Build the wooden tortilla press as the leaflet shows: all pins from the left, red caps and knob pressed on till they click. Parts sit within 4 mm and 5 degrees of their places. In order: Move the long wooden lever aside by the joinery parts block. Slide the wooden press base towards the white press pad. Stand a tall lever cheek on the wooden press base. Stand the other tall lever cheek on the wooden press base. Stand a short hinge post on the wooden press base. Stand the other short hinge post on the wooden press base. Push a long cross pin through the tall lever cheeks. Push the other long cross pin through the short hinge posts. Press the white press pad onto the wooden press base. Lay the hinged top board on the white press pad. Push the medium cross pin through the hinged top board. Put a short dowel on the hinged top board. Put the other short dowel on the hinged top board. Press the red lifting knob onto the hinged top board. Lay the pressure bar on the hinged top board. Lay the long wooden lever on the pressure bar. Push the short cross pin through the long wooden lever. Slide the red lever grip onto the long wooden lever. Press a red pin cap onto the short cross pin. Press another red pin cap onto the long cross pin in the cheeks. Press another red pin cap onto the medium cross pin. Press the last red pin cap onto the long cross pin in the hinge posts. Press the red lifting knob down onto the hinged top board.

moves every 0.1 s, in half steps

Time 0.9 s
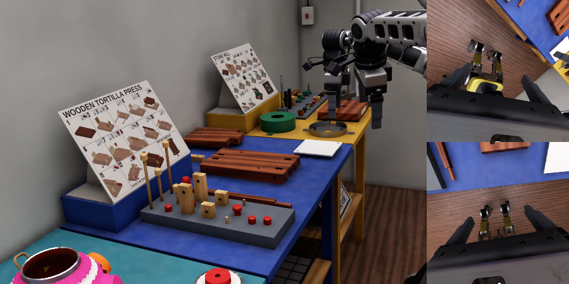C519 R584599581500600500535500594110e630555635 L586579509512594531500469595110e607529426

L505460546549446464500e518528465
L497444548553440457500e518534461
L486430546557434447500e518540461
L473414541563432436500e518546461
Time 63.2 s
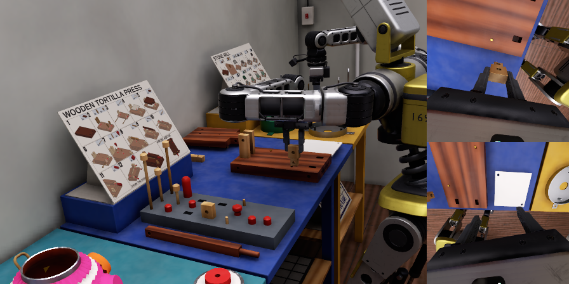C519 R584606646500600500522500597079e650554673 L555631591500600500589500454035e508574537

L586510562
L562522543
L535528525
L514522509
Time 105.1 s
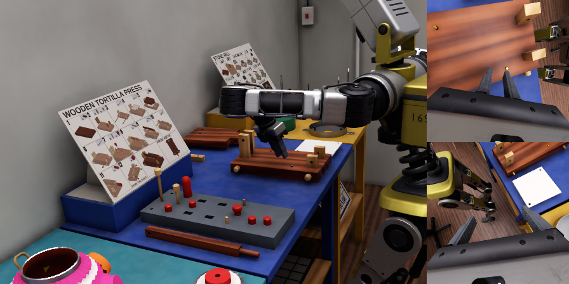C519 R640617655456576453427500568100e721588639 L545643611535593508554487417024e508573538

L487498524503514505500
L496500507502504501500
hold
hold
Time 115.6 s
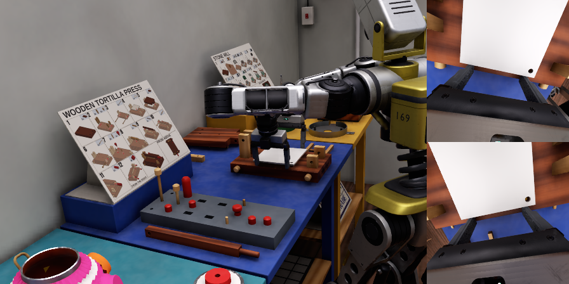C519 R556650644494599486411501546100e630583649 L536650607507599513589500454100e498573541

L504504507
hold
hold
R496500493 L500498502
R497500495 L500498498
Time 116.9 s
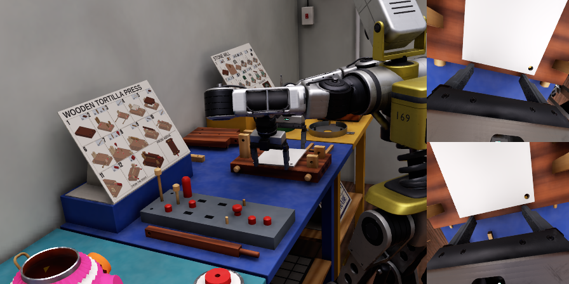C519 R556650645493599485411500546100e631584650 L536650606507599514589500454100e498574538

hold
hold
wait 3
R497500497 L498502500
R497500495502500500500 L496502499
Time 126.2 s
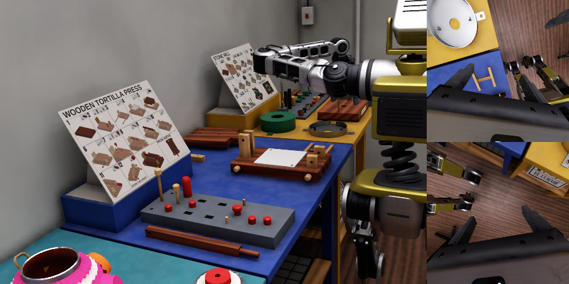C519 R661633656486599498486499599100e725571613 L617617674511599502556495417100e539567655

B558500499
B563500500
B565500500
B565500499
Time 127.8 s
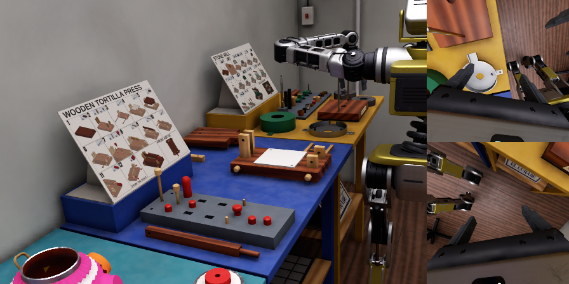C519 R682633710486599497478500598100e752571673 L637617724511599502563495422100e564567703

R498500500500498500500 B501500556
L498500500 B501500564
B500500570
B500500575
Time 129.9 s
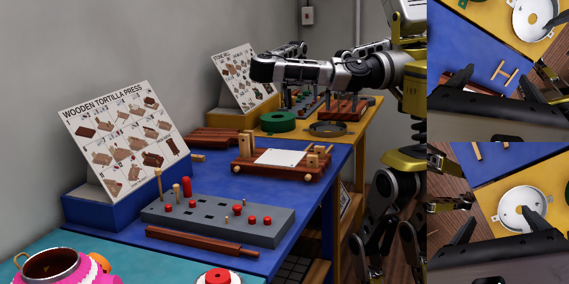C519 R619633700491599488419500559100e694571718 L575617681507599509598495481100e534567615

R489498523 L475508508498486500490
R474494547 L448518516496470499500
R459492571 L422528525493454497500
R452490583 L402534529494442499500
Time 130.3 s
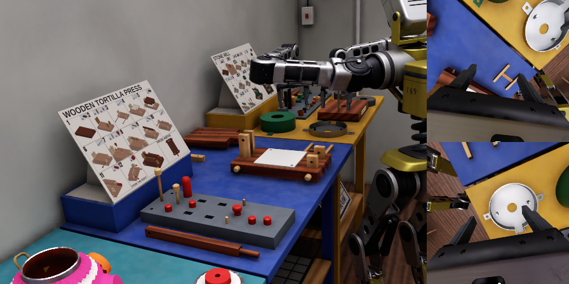C519 R614632709491599488419500559100e691572717 L566620684506600507600494502090e533569615

R460490575 L394536531494438499500
R473494552 L392536532494438499500
R486498526502500500500 L394536531494438501500
L394536531494436501500e502492534
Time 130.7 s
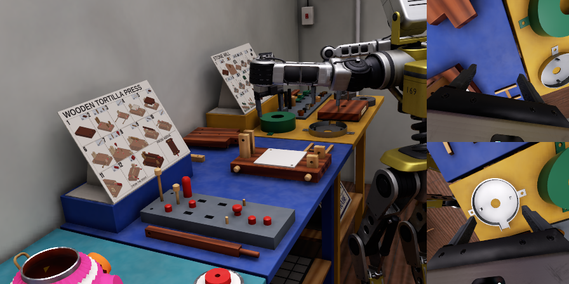C519 R608631720491599488419500559100e683574714 L545627690504600504591494541090e533570617

L393536533495436503500
L393534533497438503500
L397540533497438503500
L404544531497442505500
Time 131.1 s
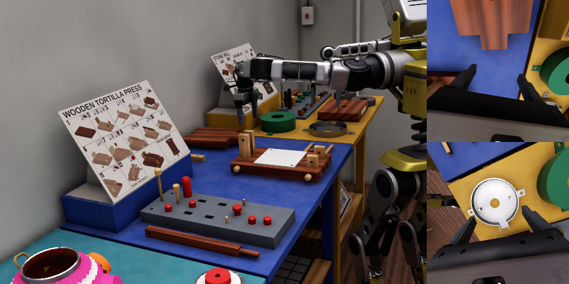C519 R608631721492599489419500559100e683574714 L520636698502600501557498582090e534570628

L433546522497460503500
L462542513499478502500
R500498500 L485524508
L497508503
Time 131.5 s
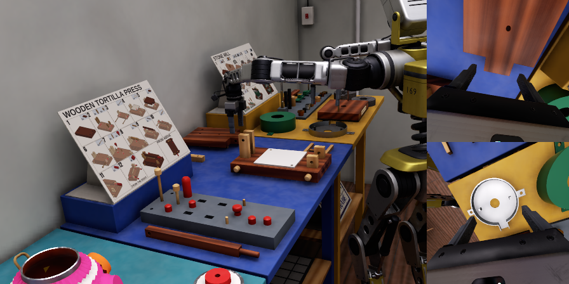C519 R608631721492599489419500559100e683574714 L510645701500600499540500592090e536573636

hold
hold
hold
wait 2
L500516500500498500500
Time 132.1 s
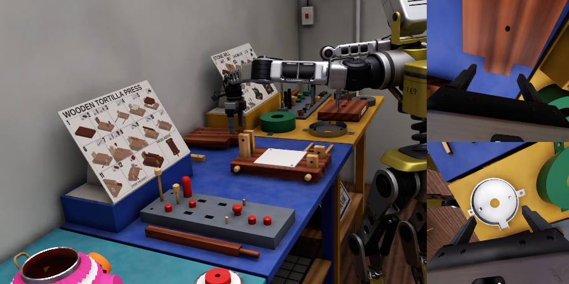C519 R608631721492599489419500559100e683574714 L510645701500600500540500592090e536573636

L500534500e503504505
Re498490499 L500548500
L500548500
L502540500
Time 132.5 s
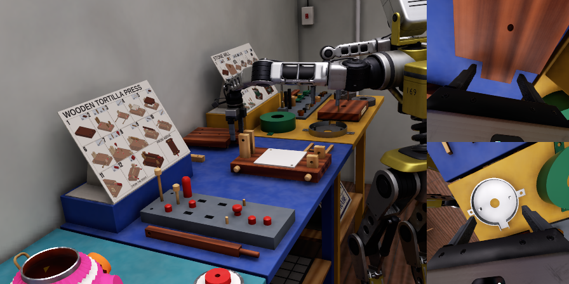C519 R608631721492599489419500559100e683572714 L510652701500600500539500592090e536576638

R500500500 L500526500
L500512500
L500504500
hold
hold
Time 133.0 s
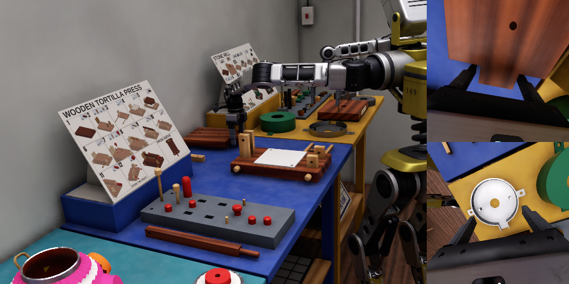C519 R608631721492599489419500559100e683572714 L510657701500600500539500592090e536577639

L500500500502500500460
L500500500502500500460
L500500500500500500460
L500500500500500500490
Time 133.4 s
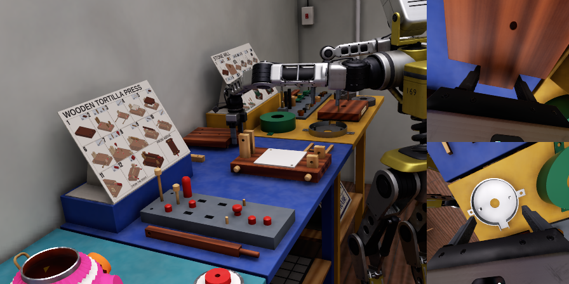C519 R608631721492599489419500559100e683572714 L510657701500600500539500592068e536577638

L500500500500500500490
L500500500500500500490
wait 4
L513500493500502500500
L525500486
L536500479500504500500
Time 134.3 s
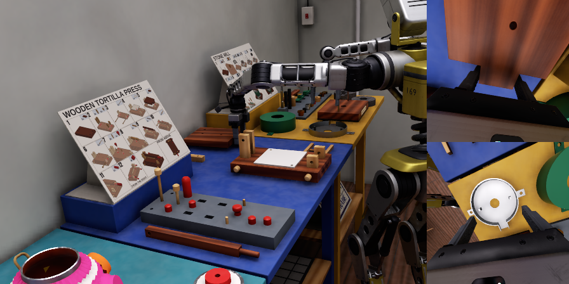C519 R607631721492599488419500559100e683572714 L513657699500600500540500592068e536576636

L538500477500506500500
L538500477500506498500
L538500479500504498500
L540500478500504498500
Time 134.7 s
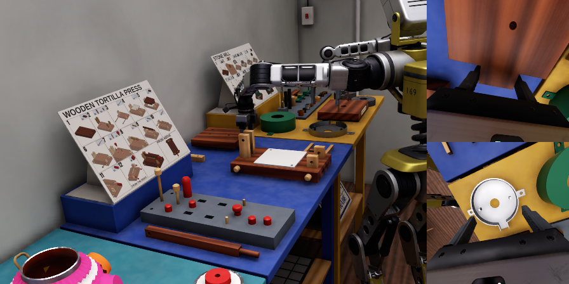C519 R607631721492599488419500559100e683572714 L521657694499600500543500590068e534575629

L538498479500506498500
L529498483
L520498489
L511500493
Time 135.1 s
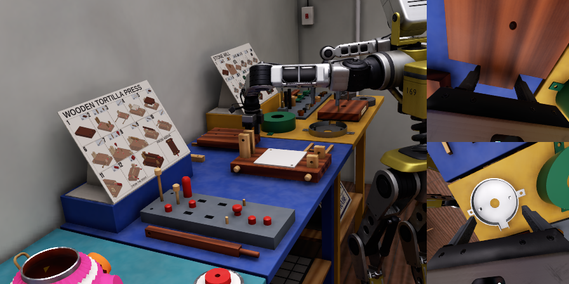C519 R608631721492599488419500559100e683572714 L527657691499600500546500589068e533575624

hold
hold
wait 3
L502500500500500498522
L500500500500498498500
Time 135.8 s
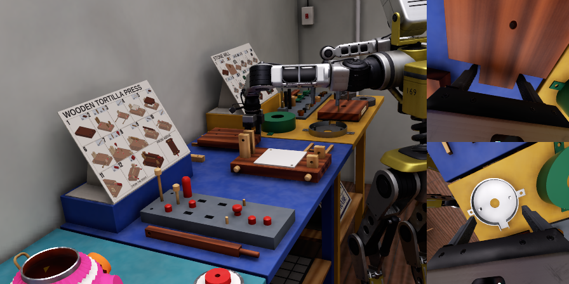C519 R608631721492599489419500559100e683572714 L527657691499600500546500589090e533576624

hold
hold
hold
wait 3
R500500500500500500460 L500474500
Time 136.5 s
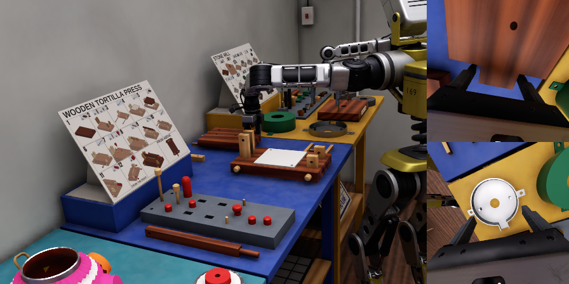C519 R608631721492599489419500559100e683572714 L527657691500600500545500589090e533576624

R500500500500500500460 L500450500
R500500500500500500473 L500440500500502500500
R500500500 L502442501
L512440518502504500500
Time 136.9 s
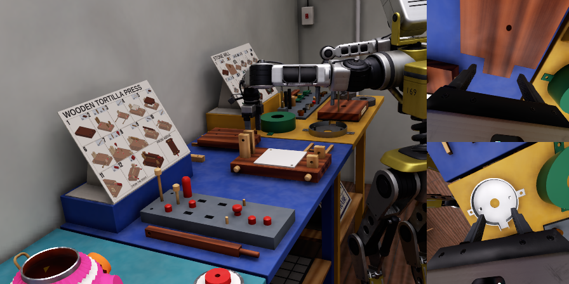C519 R608631721492599488419500559056e683572714 L527646691500600500546500589090e533574621

L528438539508508500500
L545442568515514503500
L558450587519516504500
L564456596521518503500
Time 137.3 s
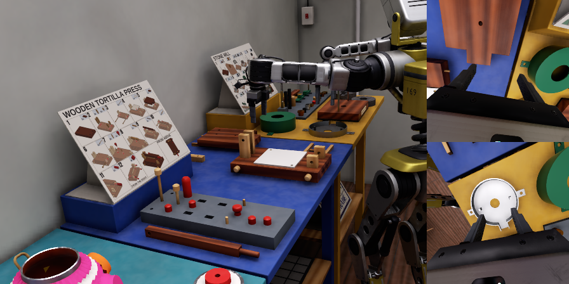C519 R608631721492599489419500559056e683572714 L536633704499599510554492584090e534570627

L566458595521520503500e514478560
L566458595522520505500e518474559
L564458596522518507500
L564458596522518507500
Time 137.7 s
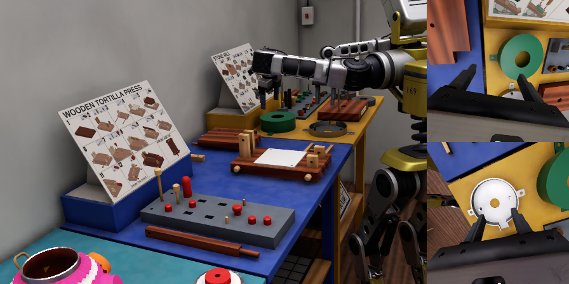C519 R608631721492599489419500559056e683572714 L550624725497597526565482573090e538565640

L563458592522518507500
L550466572518514506500
L534478549512510505500
L517490527
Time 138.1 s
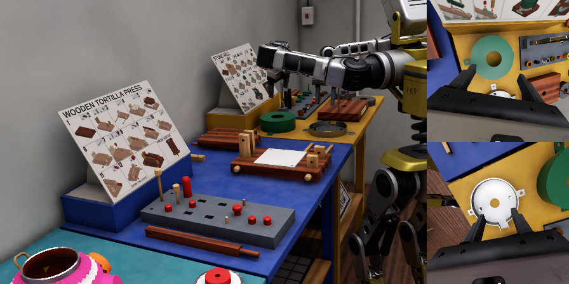C519 R608631721492599489419500559056e683572714 L561617741496592538574477563090e543563650

hold
hold
hold
B500500502
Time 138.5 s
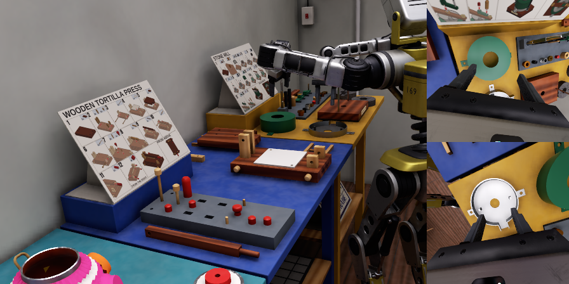C519 R608631721492599489419500559056e683572714 L561617742496592539574477563090e544563651

B500500510
B500500521
L498498499 B500500533
R498500499 B500500543
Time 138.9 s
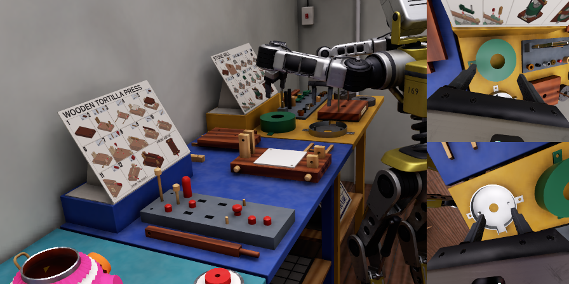C519 R602631717492599488416500554056e677572715 L554617736494592538571477567090e542563644

L498500499 B500500553
B500500561
R500500498 L500500498 B500500568
L500500498 B500500573
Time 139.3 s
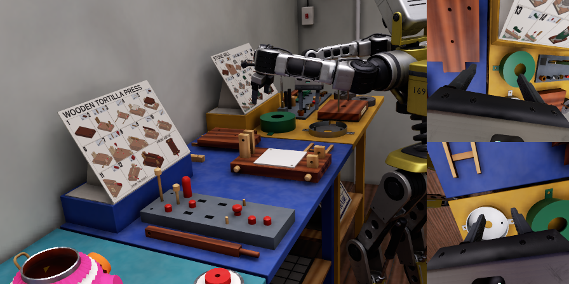C519 R585631705495599487408500539056e660572716 L535617714487592537558477578090e539563622

B500500577
B500500579
B500500579
B500500578
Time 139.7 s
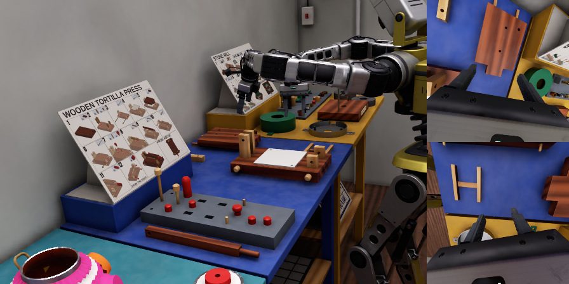C519 R567631684498599486401500516056e637572712 L516617681479592533538477590090e542563592

B500500575
B500500570
B500500564
B500500557
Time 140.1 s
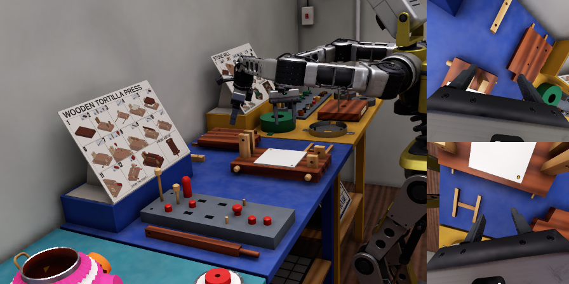C519 R556631662501599486400500495056e618572704 L507617648473592528518477596090e551563567

B500500548
L500500502 B500500538
B500500528
R500500502 B500500517
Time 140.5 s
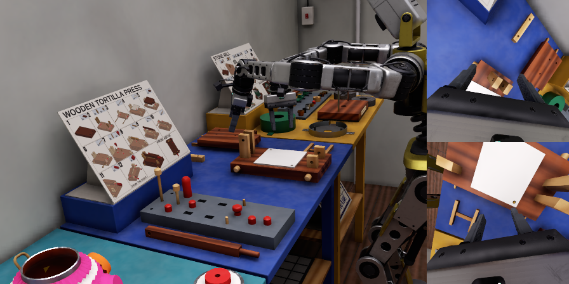C519 R552631648503599486402500483056e608572698 L504617629470592524506477597090e558563554

L501500504
hold
R500500502
hold
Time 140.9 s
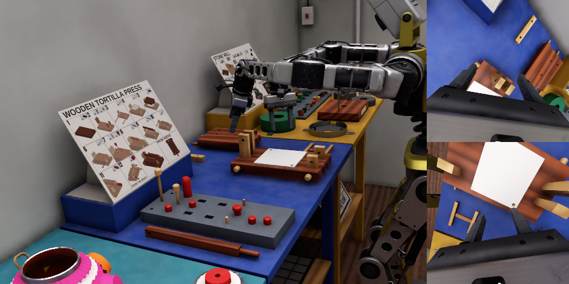C519 R551631647503599486402500482056e608572698 L504617628469592524505477597090e558563553

hold
R488502519503518503500 L500500500500500500466
R473502543506540509500
R460502565505560513500
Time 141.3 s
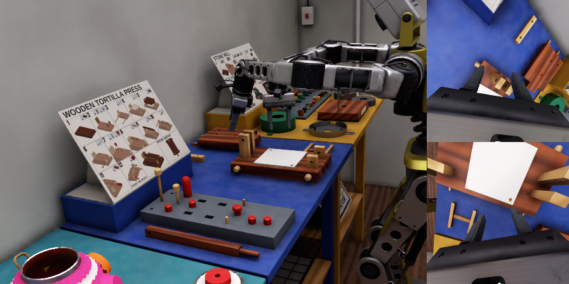C519 R549631652498599488400497496056e608572700 L504617628469592524505477597056e558563553

R452504577504572518500
R448504584503578522500e516486533
R446502587499578523500e515484529 L499502504
R446500587493578524500e515492529 L494506528501504506500
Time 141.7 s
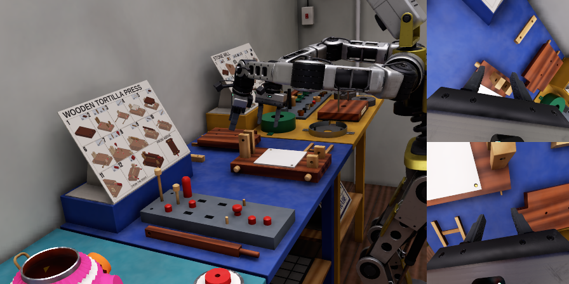C519 R538632669479598496414483549056e612569707 L504617628469592524505477597056e558563553

R446502587490578527500e515502529 L489514558505510511500
R446502587486578528500 L482524589506514517500
R448502586482576529500 L476528608505516521500
R448502586479574532500 L475530621506518525500
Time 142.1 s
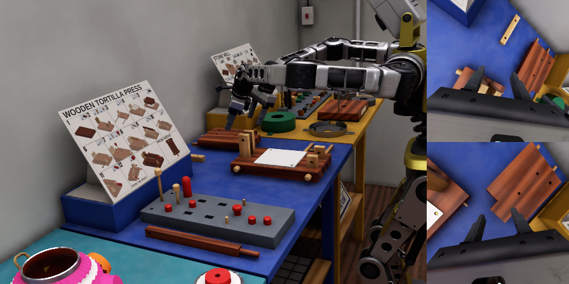C519 R526632688459591505460477589056e614571712 L501621646462587530517475595056e555566566

R448500584477572534500 L476530623506518525500e492520596
R448498584473568535500 L475530621506518525500
R450500584467566536500 L475528621506518527500
R448504586464564539500e504524507 L477534619506516527500
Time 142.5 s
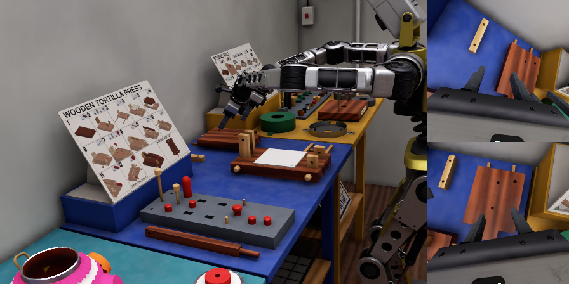C519 R515632706442580513514494599056e616576716 L495628672451578539534476591056e554572587

R451510579464560539500 L477538612504514526500
R464522558472542529500 L484542580503510520500
R479532534484524518500 L492540543503506512500
R491522512494512508500 L495524514501502506500
